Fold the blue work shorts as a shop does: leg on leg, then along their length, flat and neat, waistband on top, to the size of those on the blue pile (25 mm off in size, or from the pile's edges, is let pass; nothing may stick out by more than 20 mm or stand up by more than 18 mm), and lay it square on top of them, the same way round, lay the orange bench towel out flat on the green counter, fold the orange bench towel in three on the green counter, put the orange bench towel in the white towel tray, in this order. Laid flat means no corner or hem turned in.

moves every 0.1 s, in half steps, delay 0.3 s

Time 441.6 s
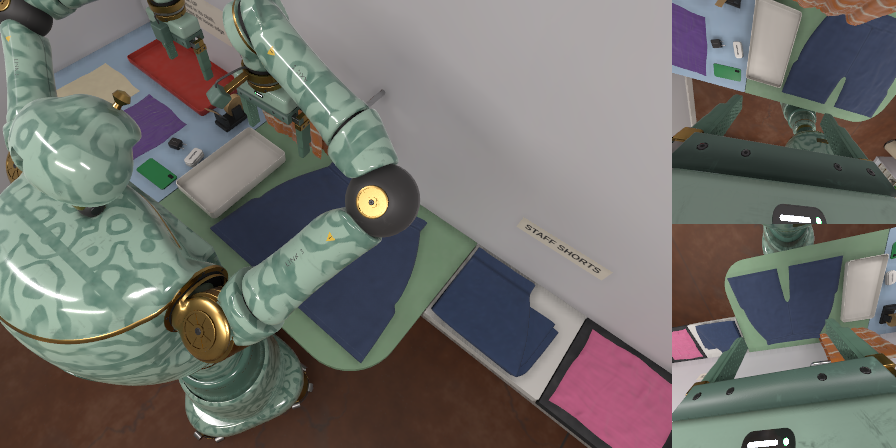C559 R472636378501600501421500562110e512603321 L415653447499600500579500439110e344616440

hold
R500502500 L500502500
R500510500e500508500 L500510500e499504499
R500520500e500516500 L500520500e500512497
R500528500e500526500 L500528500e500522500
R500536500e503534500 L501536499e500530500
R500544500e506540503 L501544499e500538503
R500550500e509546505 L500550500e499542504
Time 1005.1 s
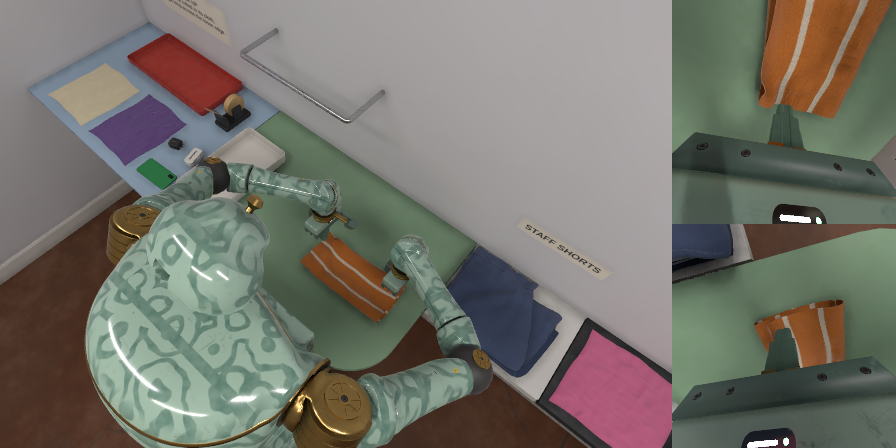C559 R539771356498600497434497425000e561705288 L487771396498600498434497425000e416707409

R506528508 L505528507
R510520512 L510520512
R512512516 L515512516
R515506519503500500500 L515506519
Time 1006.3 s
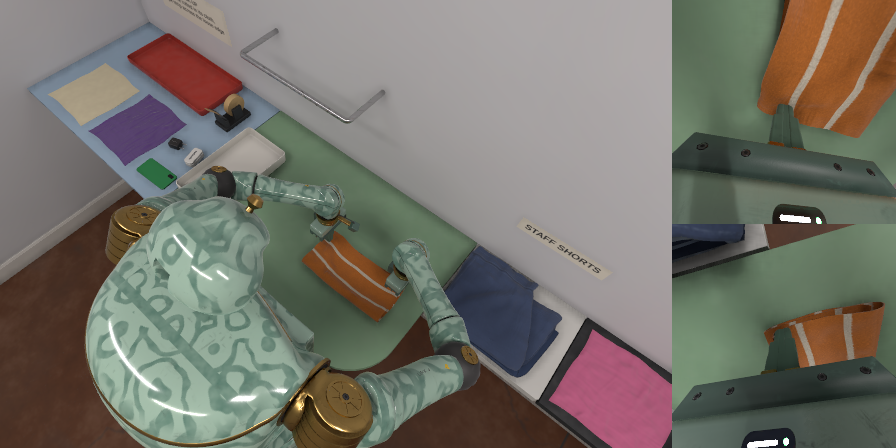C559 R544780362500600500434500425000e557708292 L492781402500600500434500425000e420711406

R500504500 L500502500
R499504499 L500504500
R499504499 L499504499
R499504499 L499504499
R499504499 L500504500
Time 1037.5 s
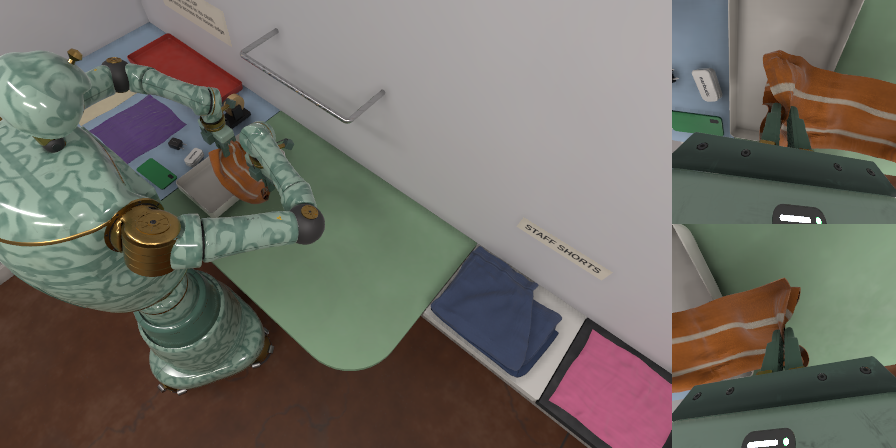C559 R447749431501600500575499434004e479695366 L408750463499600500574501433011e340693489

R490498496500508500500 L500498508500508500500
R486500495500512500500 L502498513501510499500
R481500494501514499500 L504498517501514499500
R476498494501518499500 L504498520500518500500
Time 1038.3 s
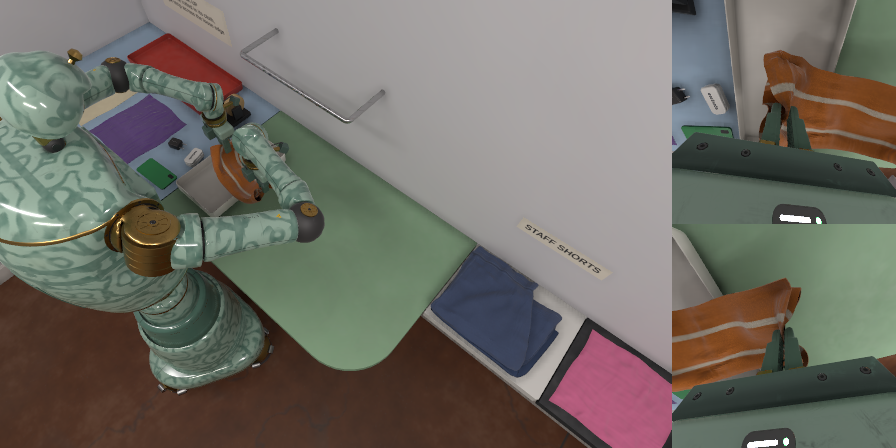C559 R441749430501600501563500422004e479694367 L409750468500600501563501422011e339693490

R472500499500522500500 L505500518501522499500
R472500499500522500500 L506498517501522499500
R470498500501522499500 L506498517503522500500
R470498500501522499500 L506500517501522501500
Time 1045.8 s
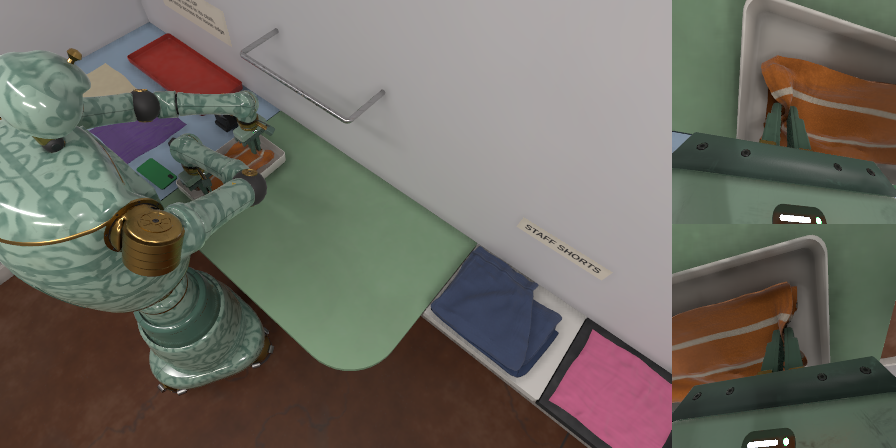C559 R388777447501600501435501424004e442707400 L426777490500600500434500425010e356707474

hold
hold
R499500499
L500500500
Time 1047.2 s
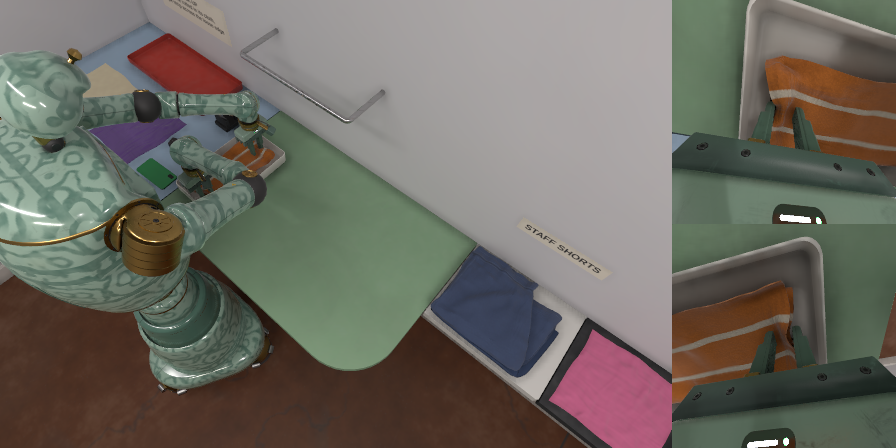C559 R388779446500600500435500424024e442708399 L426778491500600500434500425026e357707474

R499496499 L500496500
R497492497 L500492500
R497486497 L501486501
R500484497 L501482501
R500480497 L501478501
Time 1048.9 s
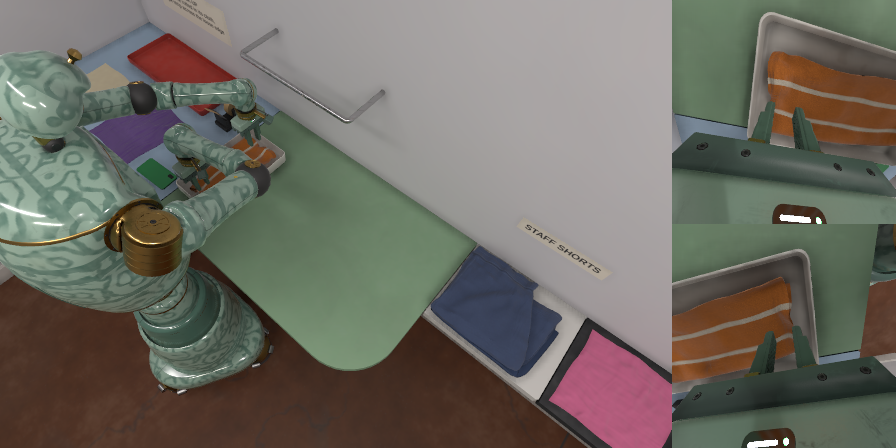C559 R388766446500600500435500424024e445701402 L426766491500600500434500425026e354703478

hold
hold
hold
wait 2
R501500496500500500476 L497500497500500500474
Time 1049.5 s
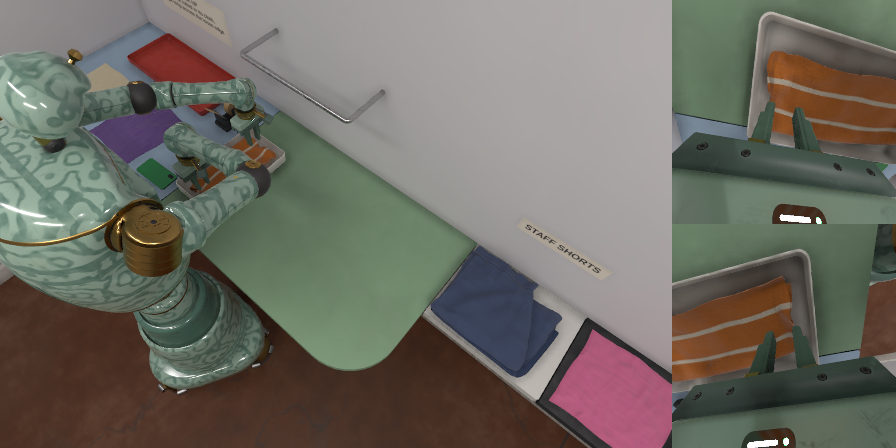C559 R388766446500600500435500424024e445701402 L426766491500600500434500425026e354704478

R507500493 L496502496
R511502488 L493506496
R513504485 L491508498
R515506484 L491510498
R515508484 L491512498
R516512485 L493514499
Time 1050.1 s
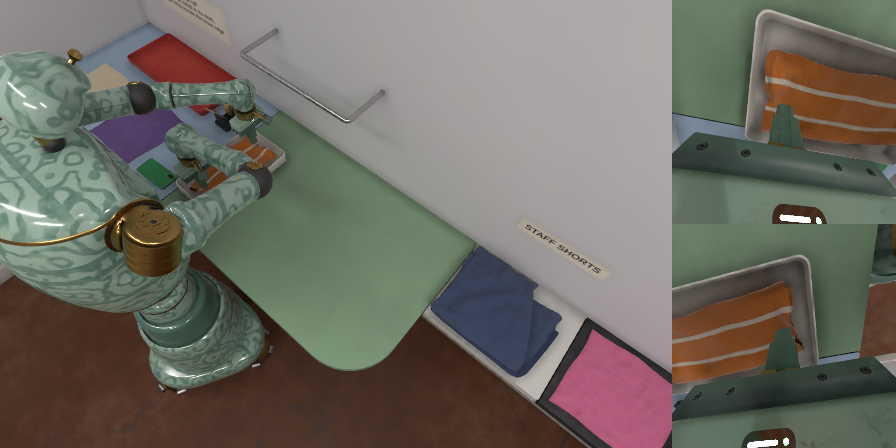C559 R390766444500600500435500424000e448701400 L425767490500600500434500425000e353705479

R513512485 L492514500
R512514487 L494514500
R511514488 L497514500
R509518490 L499514501
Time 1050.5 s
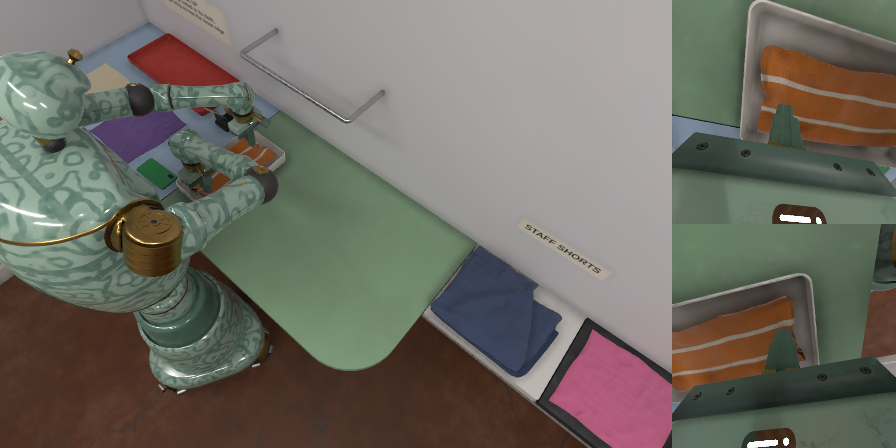C559 R393768442500600500435500424000e450702398 L424769490500600500434500425000e352706478

R507522490 L499516504
R505522491 L500516506
R505520494 L503516506
R508516491 L506514508
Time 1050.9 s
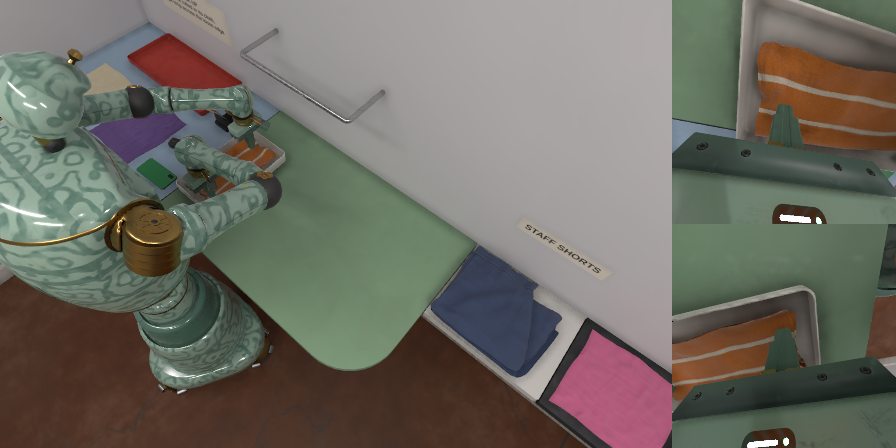C559 R395772439500600500435500424000e452705395 L423773490500600500434500425000e352707477

R511512488 L509510511
R512506487 L512506514
R511504488 L513504512
R509502490 L510502509
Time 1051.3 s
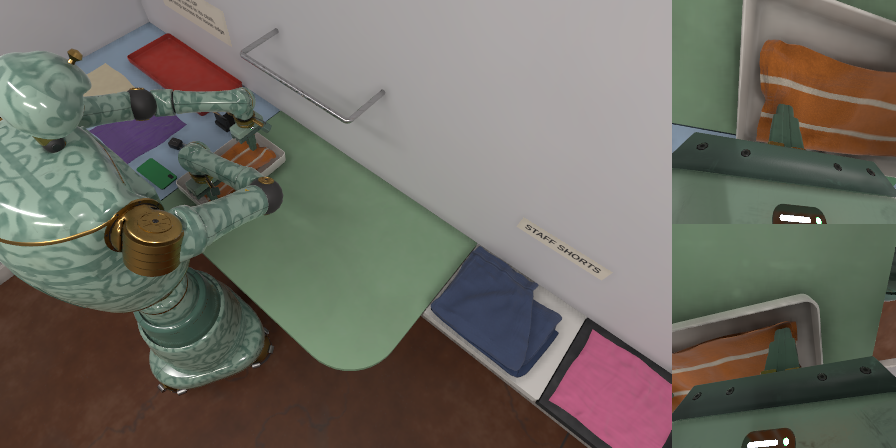C559 R397776437500600500435500424000e453707393 L424776492500600500434500425000e354708476

R507500493 L509500508500500500500
L503500506
hold
hold
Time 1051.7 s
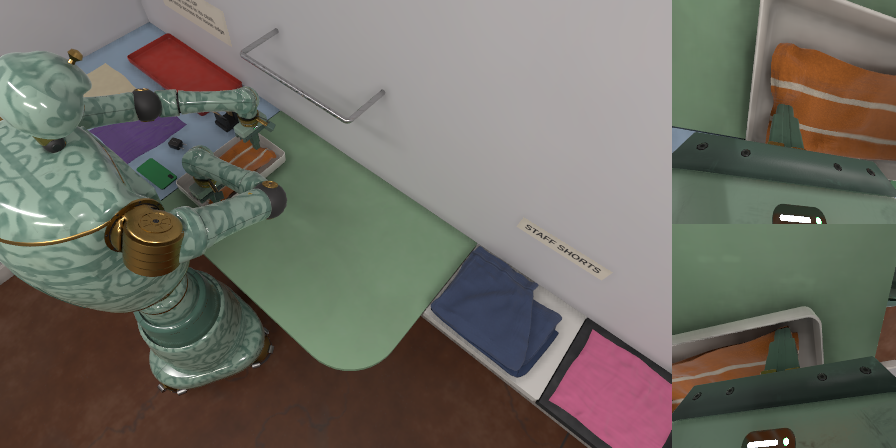C559 R399777435500600500435500424000e456707391 L426778495500600500434500425000e359706474

hold
R501500499 L500500500
R501502499 L500502500
R499504499 L501502499
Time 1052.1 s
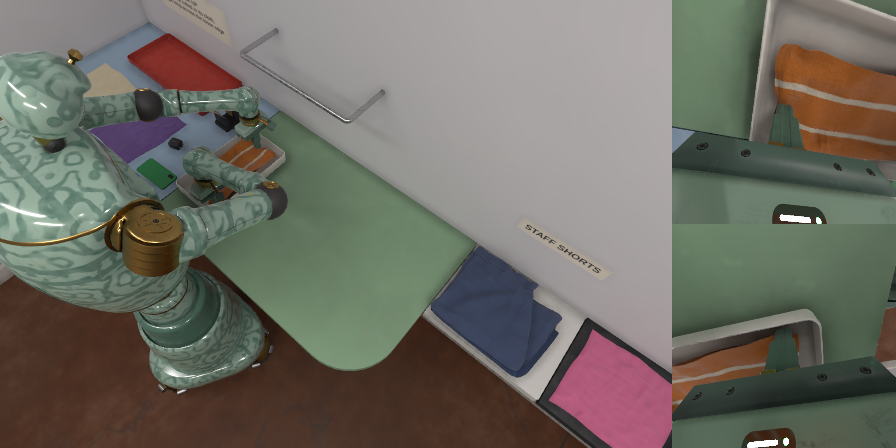C559 R399777435500600500435500424000e456707391 L426778495500600500434500425000e359706474

R499504499 L501504499
R500504500 L500504500
R501504499 L500504500
R500504497 L500504500
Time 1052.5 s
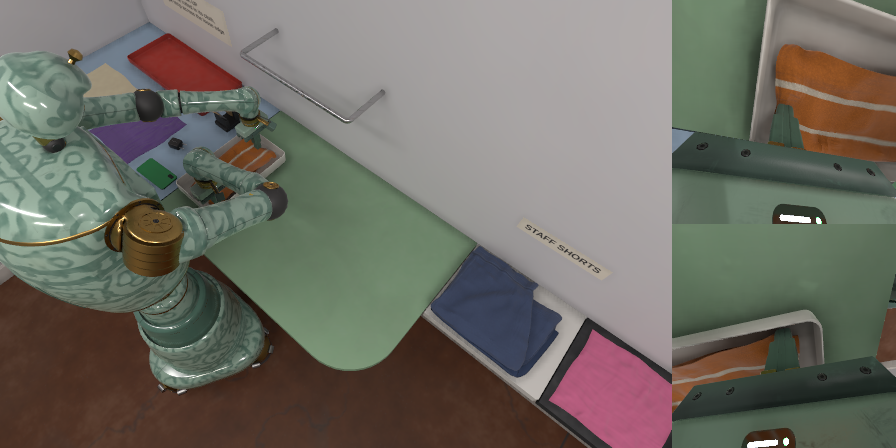C559 R400778434500600500435500424000e455708390 L427778495500600500434500425000e359706473

hold
hold
R500500500
hold
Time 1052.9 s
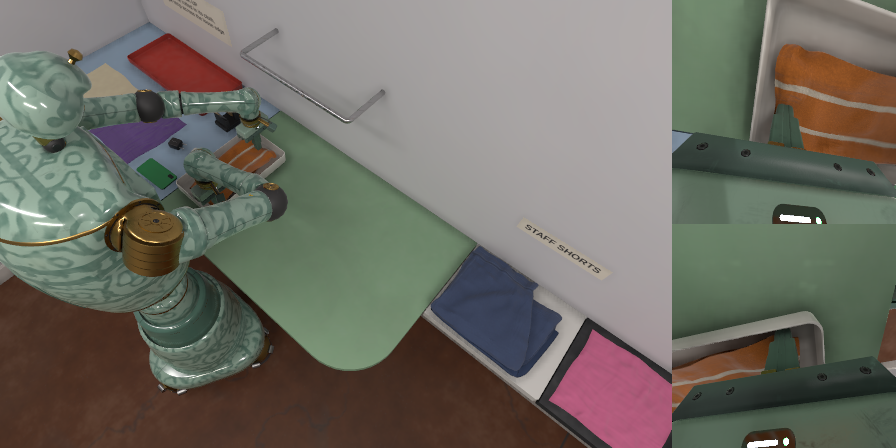C559 R400779434500600500435500424000e455708390 L427779495500600500434500425000e360706473

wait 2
R500500500 L499502499
R500502500
R499504499 L500502500
R499504499 L500502500
R500502500 L500504500
R500502500
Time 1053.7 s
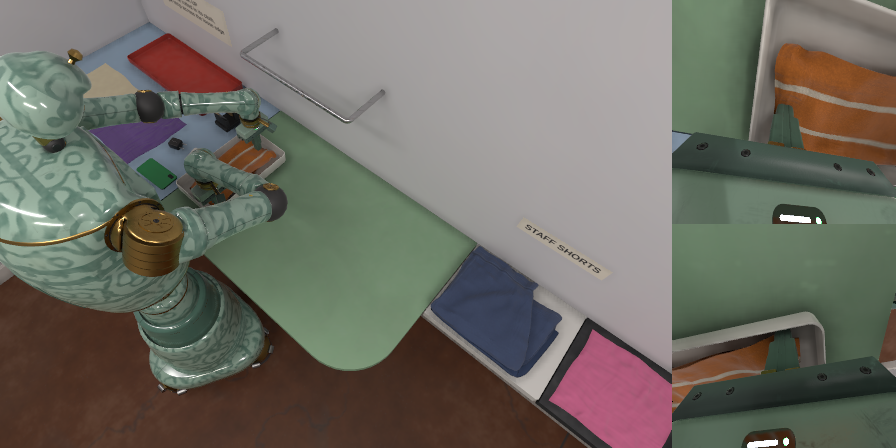C559 R400779434500600500435500424000e455708390 L427780495500600500434500425000e360707473

R500504500 L499502499
R500504500
L500502500
L500504500
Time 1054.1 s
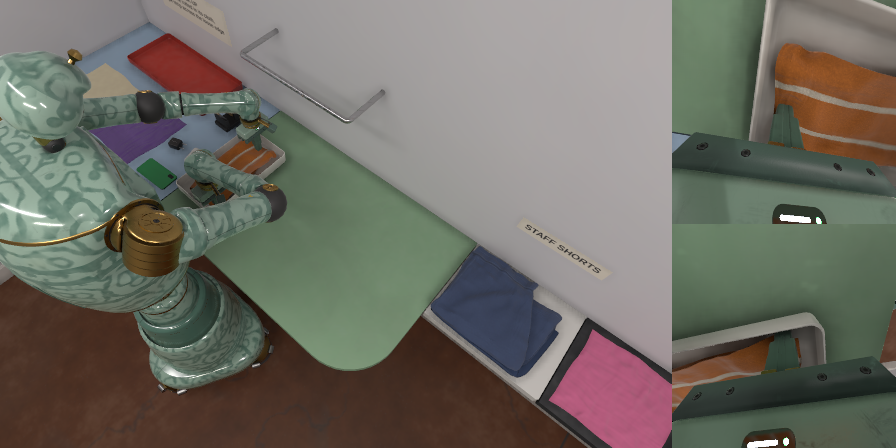C559 R400780434500600500435500424000e455709390 L427780495500600500434500425000e360707472

hold
hold
L500502500
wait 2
R500498500 L499496499
R500490500 L499490499
R500480500501502499500 L500480500
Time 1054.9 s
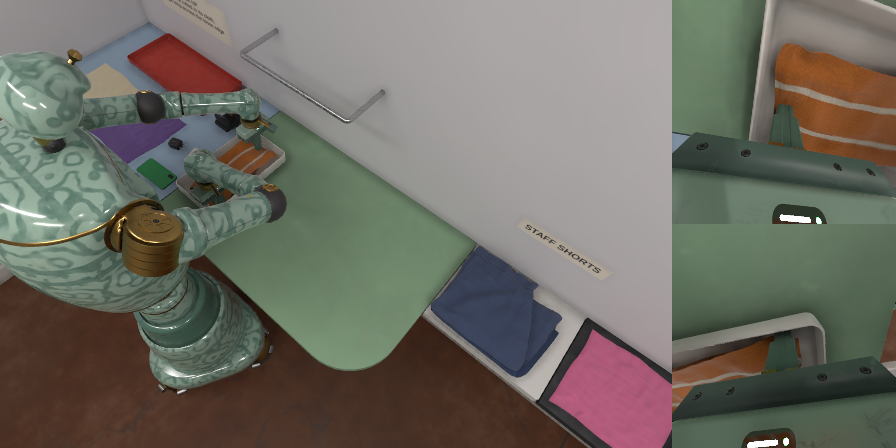C559 R400780434500600500435500424000e455709390 L427780495500600500434500425000e360707472

R501472499 L500470500
R500468497 L500466500
R500464500 L499464499
R499464501 L497464497
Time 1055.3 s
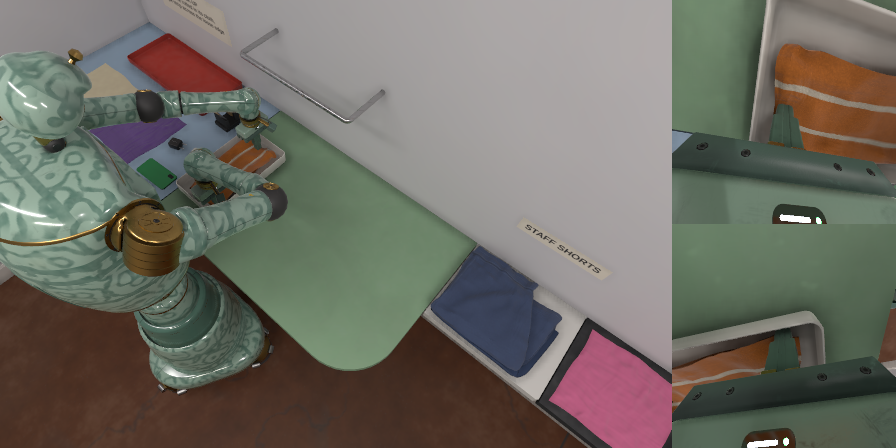C559 R400777434500600501434501425000e456707390 L427777495500600500434500425000e359706474

R496466504499500499500 L495464493
R493466507 L491464489
R495468512 L487466485
R494472513 L486470482500500500500
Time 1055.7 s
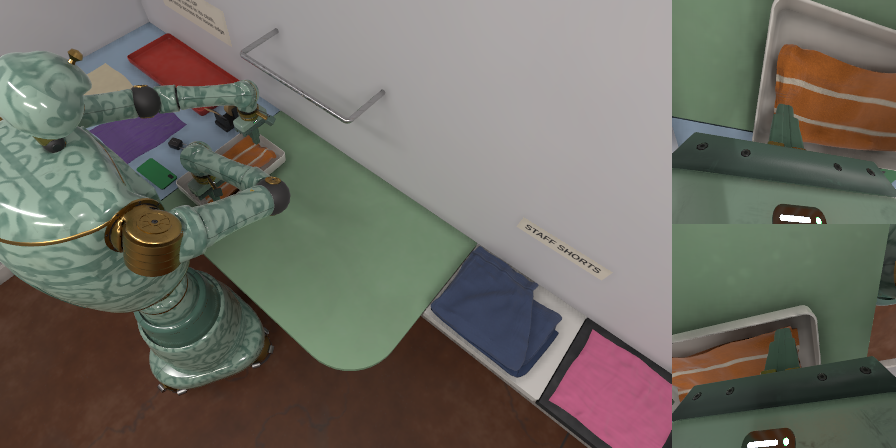C559 R400770435500600501434501425000e458702393 L426770495500600500434500425000e356704477

R494476513 L486476482
R495482509 L488482486
R497486506 L494488489
R499492504 L497494494
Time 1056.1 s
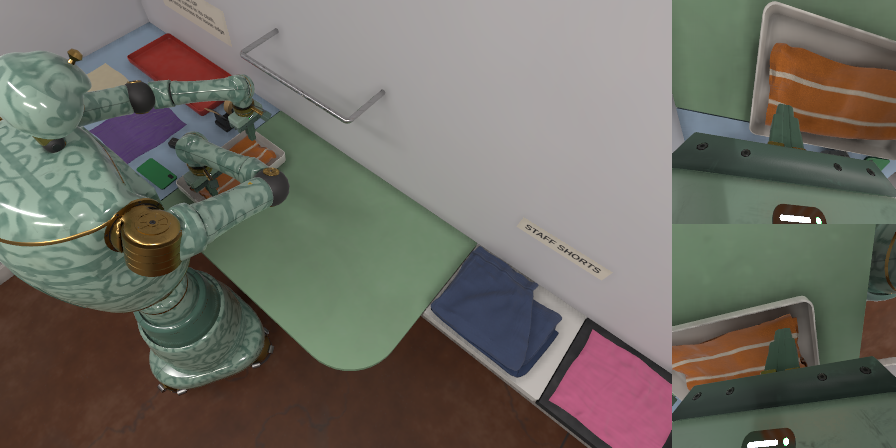C559 R398763437501600500434500425000e457698396 L424763492500600500434500425000e351704480

R499498501
hold
hold
R497500503
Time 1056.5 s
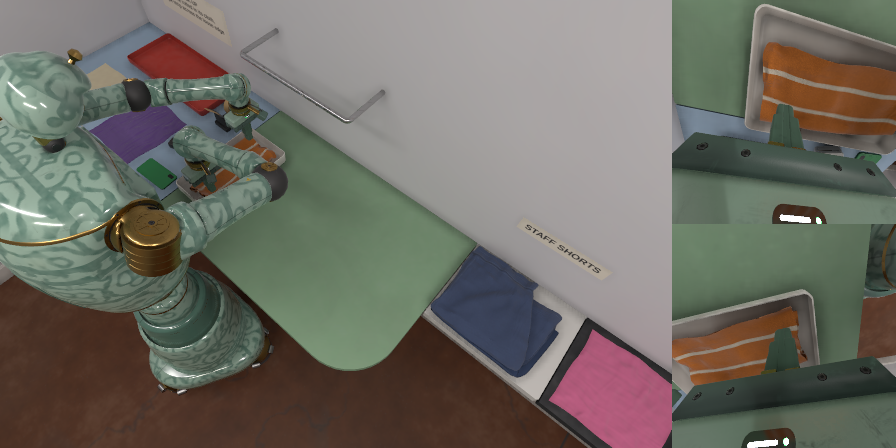C559 R398761439501600500434501425000e456696397 L423761490500600500434500425000e350703481

R495502509
R491504516
R488506522
R486508525
R487510526
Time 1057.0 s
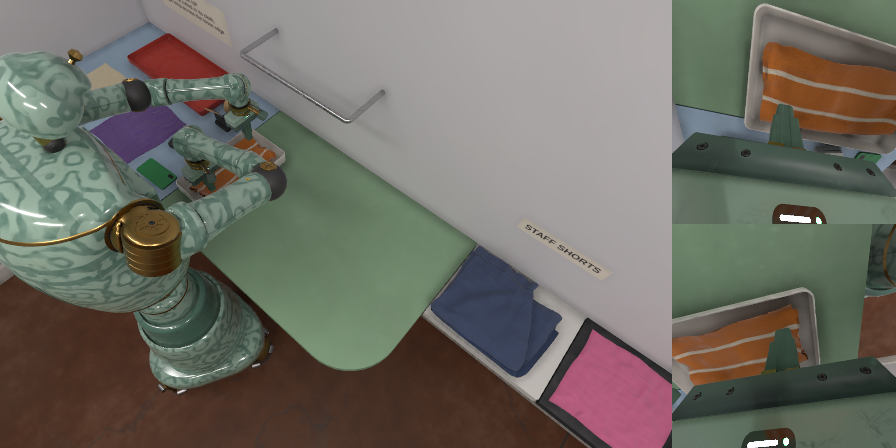C559 R397761440501600500434500425000e455697398 L423761490500600500434500425000e350703481

R487512523
R485514522
R485514519
R487516518
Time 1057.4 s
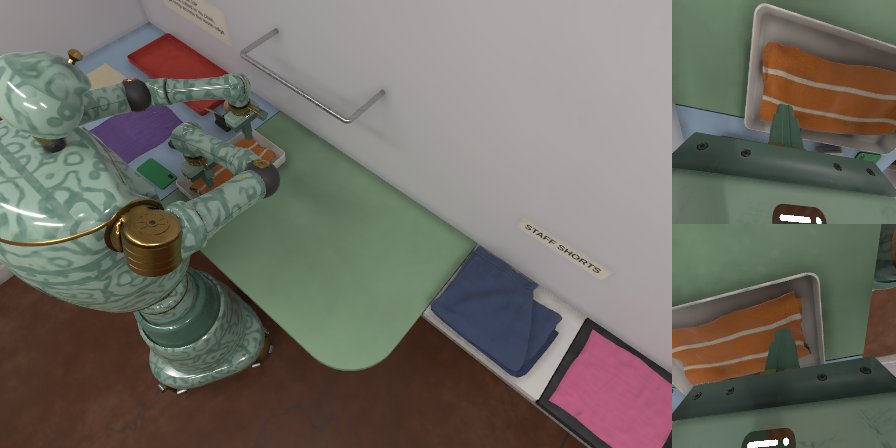C559 R394764446501600500434500425000e449698401 L423761490500600500434500425000e350703481

R488516513
R488518510
R488522508
R488524508
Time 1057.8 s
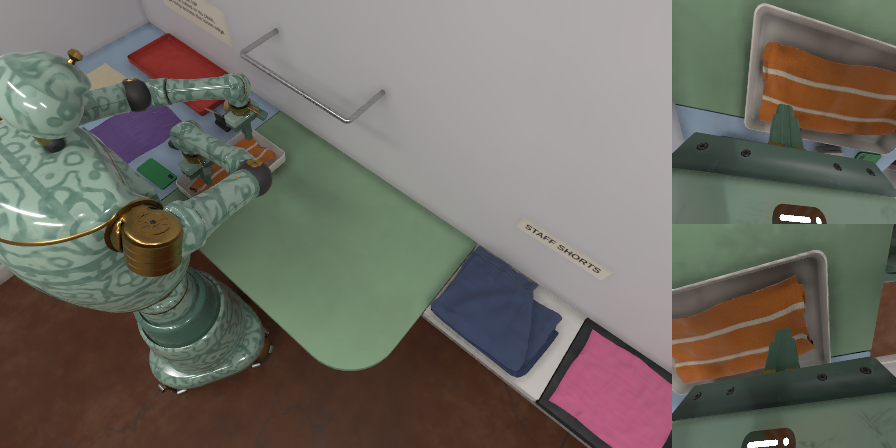C559 R392767450501600500434500425000e444700403 L423761490500600500434500425000e350703481

R487526505
R489528501
R487522496
R484514491
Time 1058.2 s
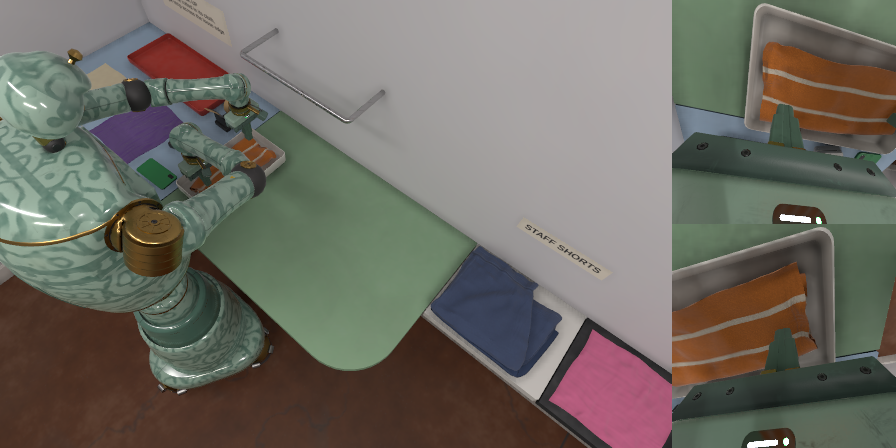C559 R389772452501600500434500425000e440704403 L423761490500600500434500425000e350703481

R482508484 L499498499
R480508477
R483510480
R488510486
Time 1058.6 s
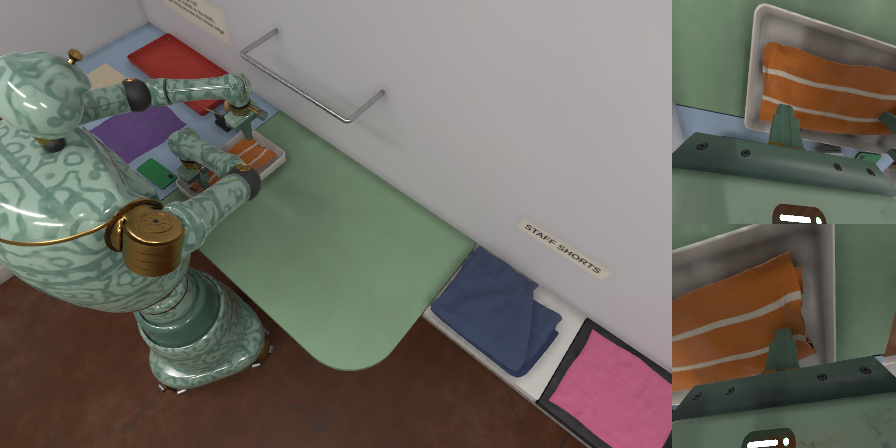C559 R386777451501600500434501425000e438706403 L423761490500600500434500425000e350703481

R493510493
R496510496
R500506497
hold
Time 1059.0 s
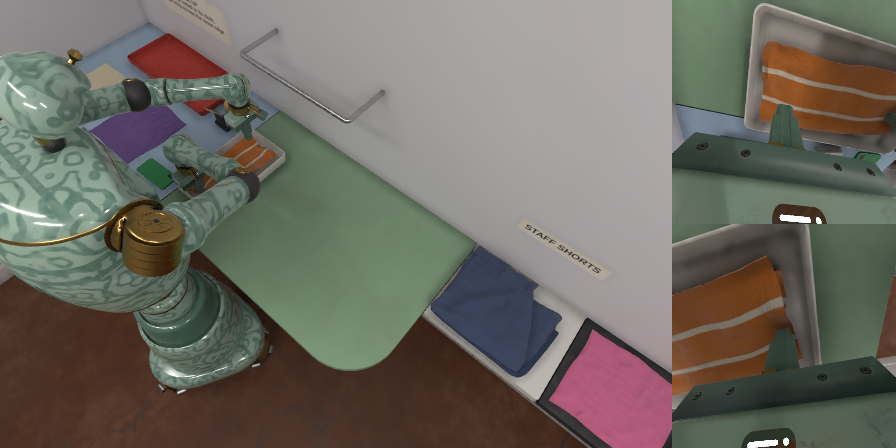C559 R383779447501600500434501425000e437708402 L423761490500600500434500425000e350703481

hold
hold
R499502499
hold
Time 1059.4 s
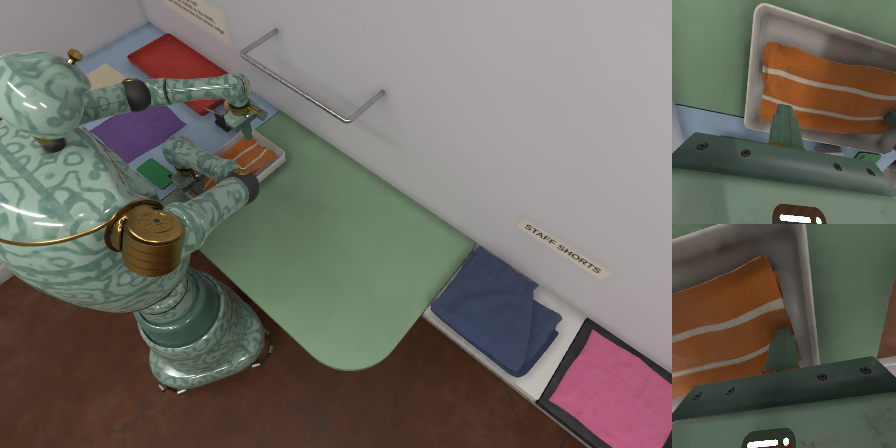C559 R382780447501600500434501425000e437708402 L423761490500600500434500425000e350703481

hold
hold
hold
R500504497
hold
R500502497
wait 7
R500496500
R500486500499500501500
R499474499
R501466499
R501462499
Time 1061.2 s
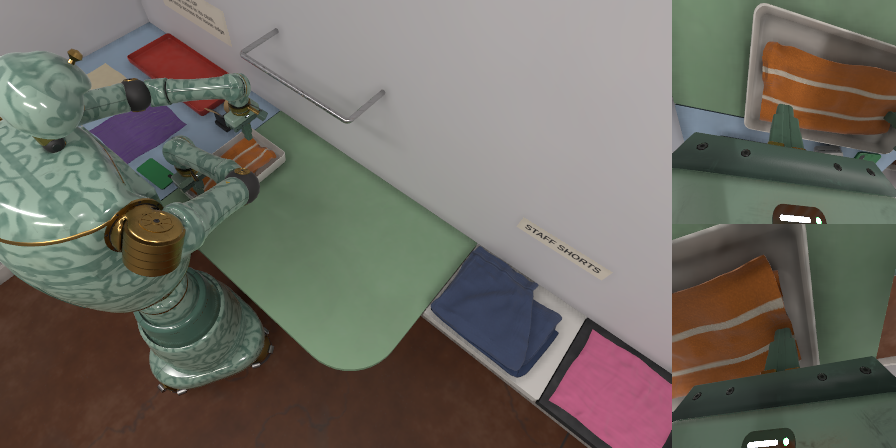C559 R382779447500600500434500425000e437707402 L423761490500600500434500425000e350703481

R501460499499500501500
R503462497
R508464494
R516468488
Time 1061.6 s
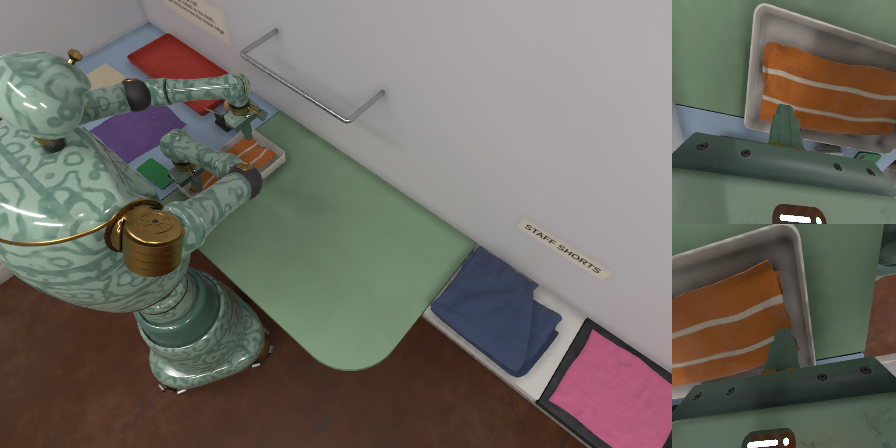C559 R383771447500600500434500425000e440703403 L423761490500600500434500425000e350703481

R525470485
R533474479
R538476476500500500500
R538480476
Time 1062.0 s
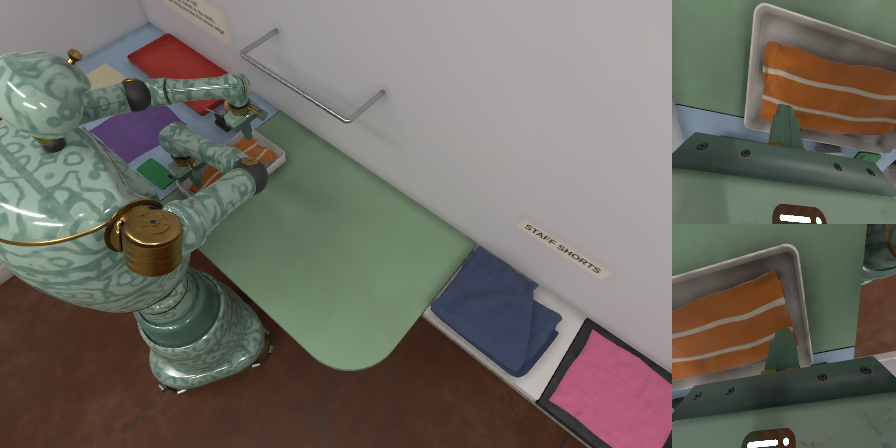C559 R386763445499600500434499425000e445699403 L422761490500600500434500425000e350703481

R536486476
R529492480
R521494486
hold
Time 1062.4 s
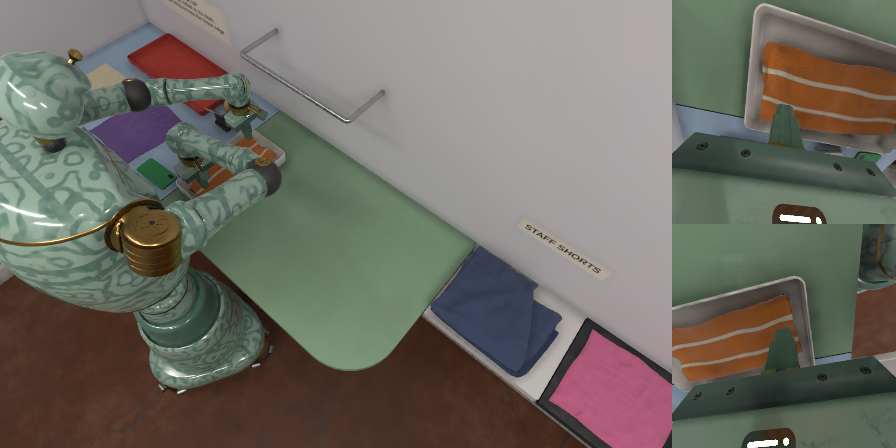C559 R394759439499600500434499425000e455695399 L423761490500600500434500425000e350703481

R501498499
hold
hold
R504492496500500500540 L494492497500500500540
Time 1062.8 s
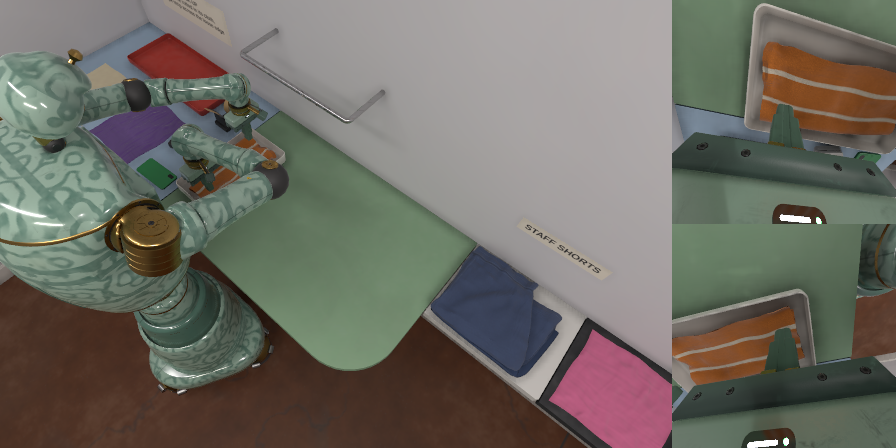C559 R397758438499600500434499425000e457695397 L422761490500600500434500425000e350703481

R511484491500500500540 L488482495500500500540
R518476484500500500540 L481472494500500500540
R523468480500500500540 L476464494500500500540
R529462477500500500540 L470458492500500500500
R534458474e536474476 L464454492
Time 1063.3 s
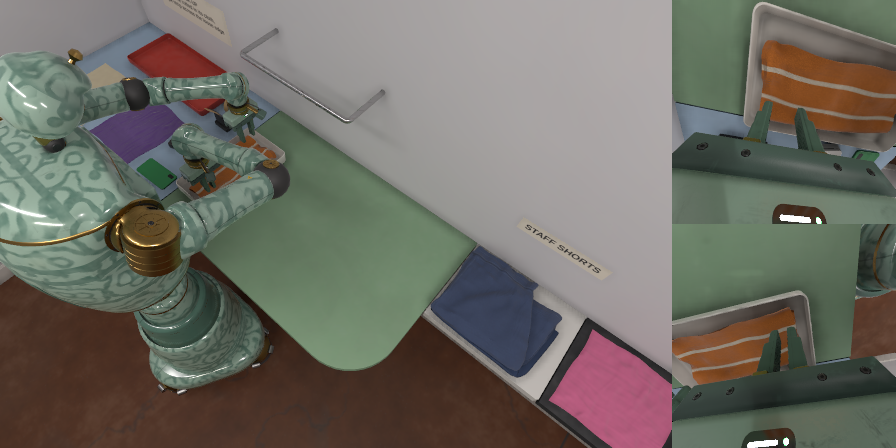C559 R399756436499600500434499425039e460692396 L421758489500600500434500425053e347702483

R538462473 L461456492
R540466471 L461462492
R540470471 L460466493
R540472471 L459468495
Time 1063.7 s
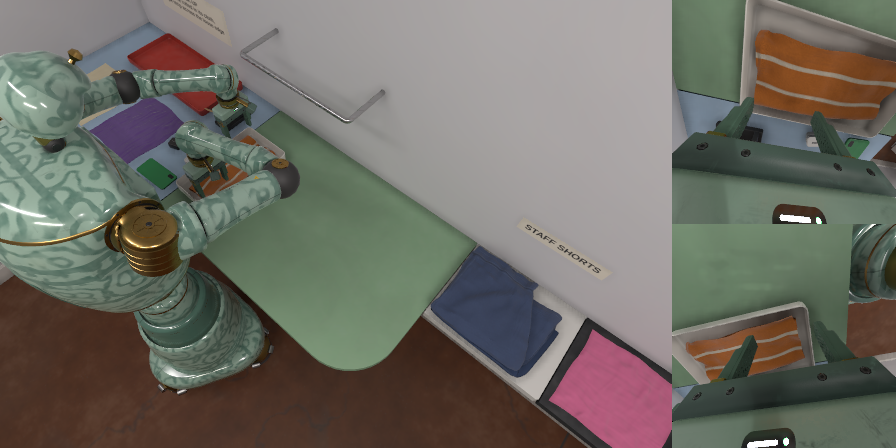C559 R404749432499600500434499425080e466688392 L415751488500600500435500424081e342699486

R541474470 L457470496
R545474471 L457472496
R545474471 L457472496
R545474471 L456474498501500501500
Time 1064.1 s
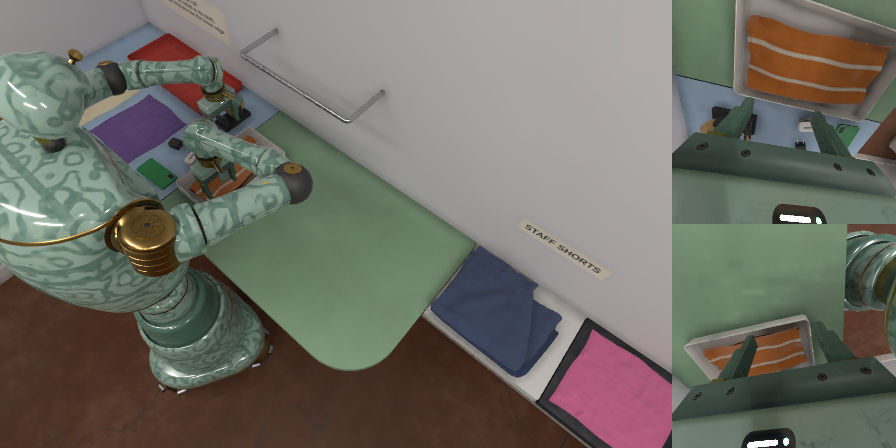C559 R414741425499600500434499425080e476681382 L405742487500600500435500424081e331694491

R547478469e527488446 L453476498
R550480472e526490445 L453476498
R551480471e524486444 L453478501
R551482471e521488441 L453480501
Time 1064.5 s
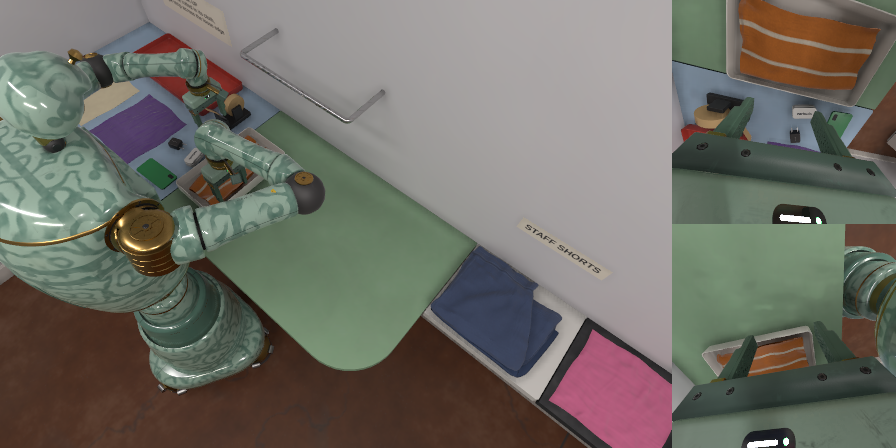C559 R425736419499600500434499425080e482677371 L396736486500600500435500424081e322690493

R552484469 L450482501
R552488469 L450486501
R548490474 L453490501
R543492477 L460492502
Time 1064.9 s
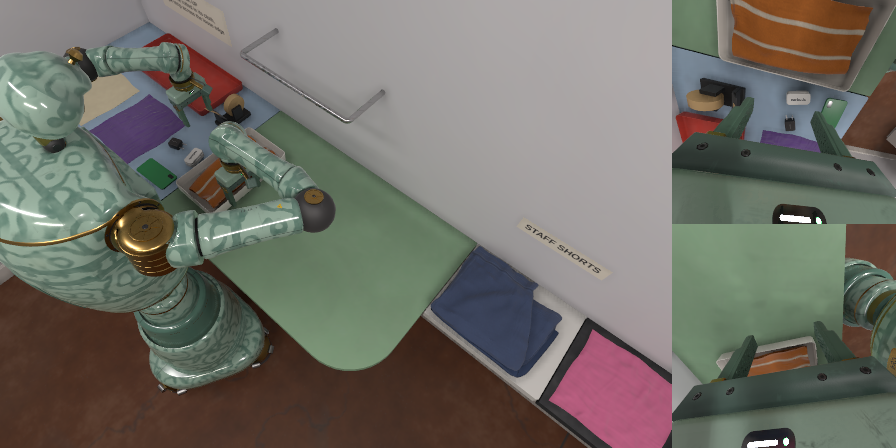C559 R436732413499600500434499425080e487674358 L385732487500600500435500424081e311686494

R535496483 L470496503
R524498489 L479498502
R511498494 L489498501
hold
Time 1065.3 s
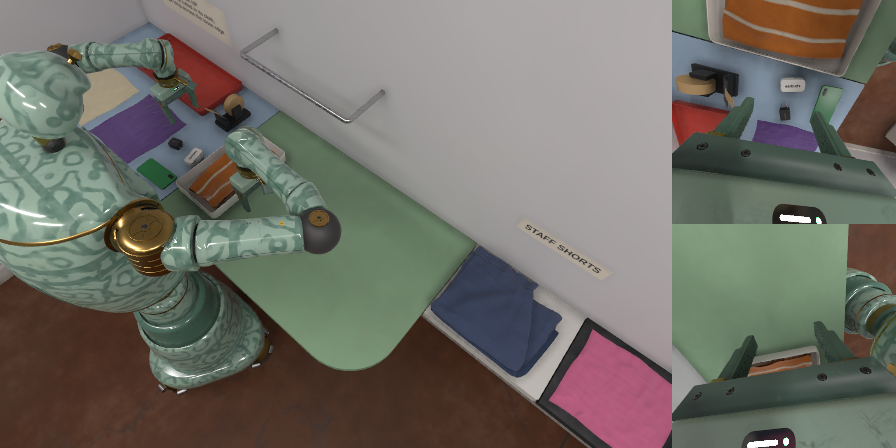C559 R447730407499600500434499425080e489673347 L376730487500600500435500424081e303684493

R500500500
hold
hold
hold
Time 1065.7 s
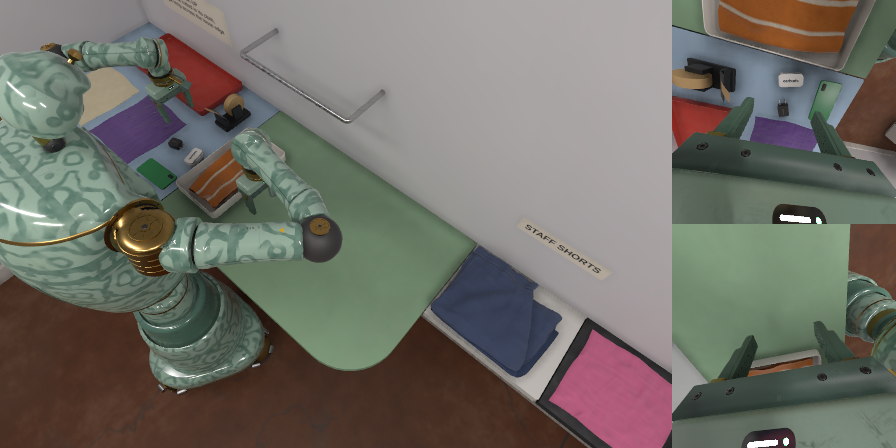C559 R449730406499600500434499425080e489673345 L374730487500600500435500424081e301684493

hold
hold
hold
hold
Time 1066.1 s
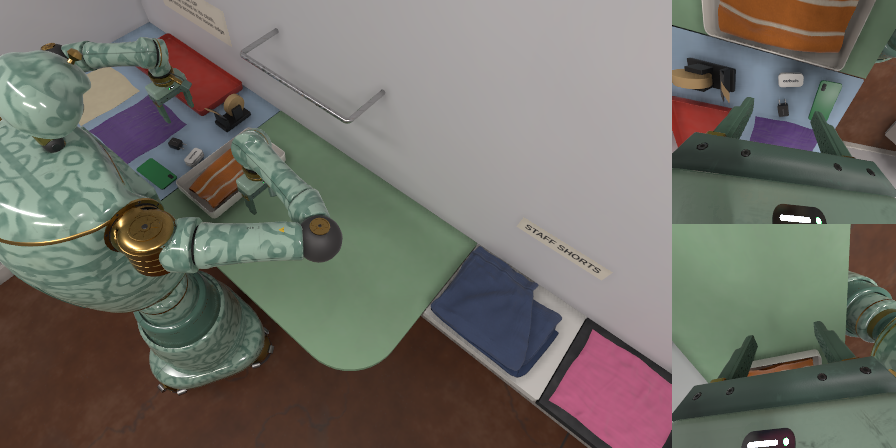C559 R449730406499600499434499425080e489673345 L374730487500600500435500424081e301684493

hold
hold
hold
hold
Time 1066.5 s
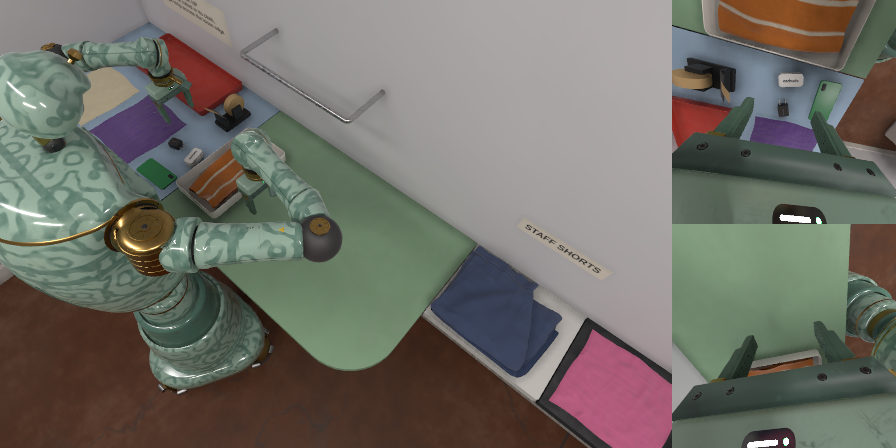C559 R449730406499600499434499425080e489673345 L374730487500600500435500424081e301684493

done
